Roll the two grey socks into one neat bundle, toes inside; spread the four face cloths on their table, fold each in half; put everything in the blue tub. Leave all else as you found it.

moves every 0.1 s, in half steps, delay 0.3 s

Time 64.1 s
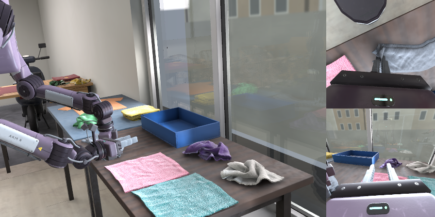C514 R464601540578499563563489423036e349554485 L431635582500600509502491600004e350555604

L502474504496494499500
L502474504496494499500
L502474504496496499500
L501474506494496501500
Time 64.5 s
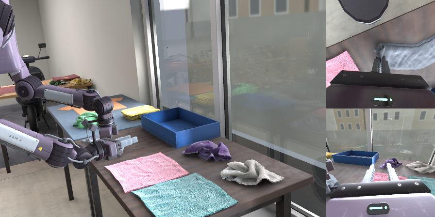C514 R464601540578499563563489423036e349554485 L432631583500600505498495600004e348555603

L501474506494494501500
L502476504496494499500
L500486503
hold
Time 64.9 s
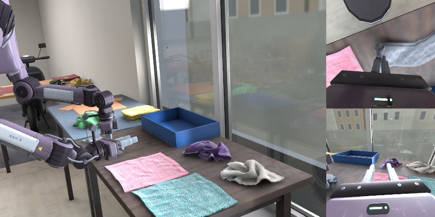C514 R464601540578499563563489423036e349554485 L433626584500600502495498600004e347556601

L497498500
hold
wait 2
Le513494509
Le521492515
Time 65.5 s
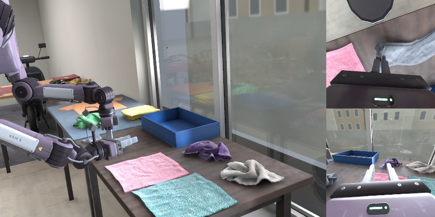C514 R464601540578499563563489423036e349554485 L434622585500600500492500600004e346556599

Le524492515
Le524490515
Le524488518
Le526488519
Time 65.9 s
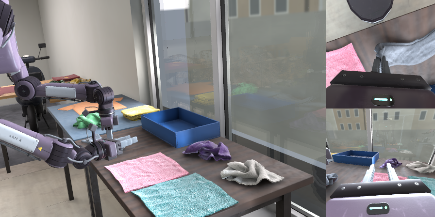C514 R464601540578499563563489423036e349554485 L434622585501600500492500600004e348555601

R493498503 L500496503500496500500e522488514
R488500506e492498514 L506488505500492500500e516492502
R481500509e488498521 L510482507497488500500
R479500512e486498519 L511480508498486499500
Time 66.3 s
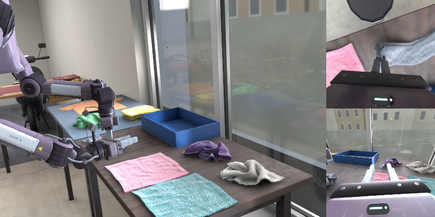C514 R464601540578499563562489423036e349554485 L434622585501600500492500600004e353553605

R479498512 L511480508500486500500
R481500513 L514480508500486500500
R483500517 L514480508500488500500
R483500520 L511480508500488500500
